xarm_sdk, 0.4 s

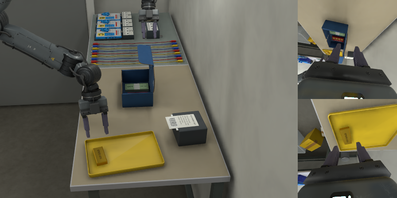R 182 -422 102, 7 -36 -93, 98 18 0, 55. L 436 150 210, -3 -54 -84, 100 -4 -1, 42. Base. Camera 254 -1438 913, 9 83 -56, 99 -11 0
right.set_servo_cartesian([182.3, -421.9, 102.5, -179.9, 21.4, 100.6])
right.set_gripper_position(498)
left.set_servo_cartesian([435.5, 149.7, 209.6, -179.4, 33.1, 88.1])
left.set_gripper_position(378)
base.move(0.0, 0.0, 0.0)

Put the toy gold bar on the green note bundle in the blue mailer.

right.set_servo_cartesian([186.7, -429.8, 48.3, -179.9, 21.4, 101.6])
right.set_gripper_position(525)
base.move(-0.1, 0.0, 0.0)
